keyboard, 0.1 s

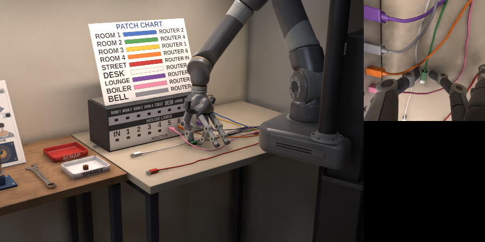R 52 580 1660, -6 100 -5, 73 1 -68, 20, tips 0 -22 175, 30 124 157, 0 21 178, -30 124 157. Base. Camera 604, 0 29 96, 100 0 0

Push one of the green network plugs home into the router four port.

> x8
